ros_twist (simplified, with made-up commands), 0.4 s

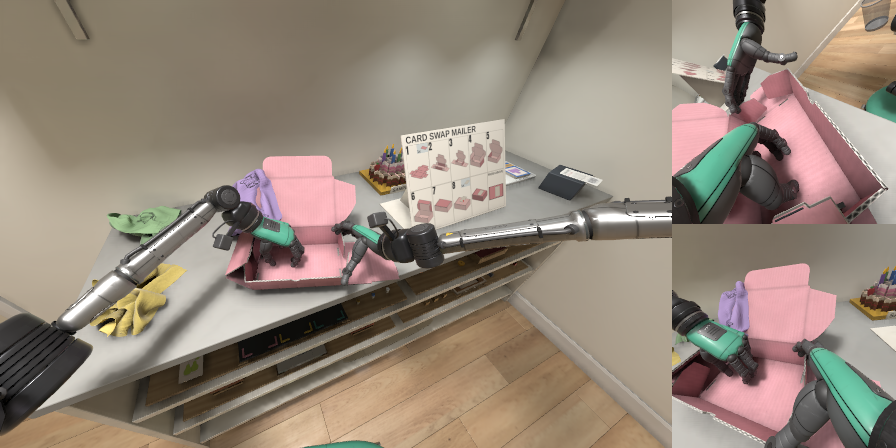R 508 -51 67, -2 70 -71, 100 2 -1, 96, tips 15 -36 106, 21 130 107, 5 130 109, -13 132 104, -31 125 83. L 543 86 18, 1 3 -100, -2 100 3, 37, tips 15 -21 124, 24 -73 125, 6 -72 125, -10 -40 66, -22 -39 59. Base. Head -6 33. Camera 146 -8 488, 75 -9 -66, -10 -99 1

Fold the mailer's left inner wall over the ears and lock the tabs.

right_twist: {linear: {x: -0.003, y: 0.012, z: -0.015}, angular: {x: 0.00, y: -0.23, z: -0.23}}
right_gripper: {position: 0.096}
right_thumb: {thumb_x: 0.000, thumb_y: 0.000, thumb_z: 0.000}
right_index: {index_x: 0.000, index_y: 0.000, index_z: 0.000}
right_middle: {middle_x: -0.002, middle_y: -0.001, middle_z: -0.001}
right_ring: {ring_x: 0.000, ring_y: 0.000, ring_z: 0.000}
right_little: {little_x: 0.000, little_y: 0.000, little_z: 0.000}
left_twist: {linear: {x: 0.000, y: 0.000, z: 0.000}, angular: {x: 0.00, y: 0.00, z: 0.00}}
left_gripper: {position: 0.047}
left_thumb: {thumb_x: 0.000, thumb_y: 0.000, thumb_z: 0.000}
left_index: {index_x: 0.000, index_y: 0.000, index_z: 0.000}
left_middle: {middle_x: 0.000, middle_y: 0.000, middle_z: 0.000}
left_ring: {ring_x: 0.000, ring_y: 0.000, ring_z: 0.000}
left_little: {little_x: 0.000, little_y: 0.000, little_z: 0.000}
cmd_vel: {linear: {x: 0.000, y: 0.000}, angular: {z: 0.000}}
head: {pan: 0.00, tilt: 0.00}
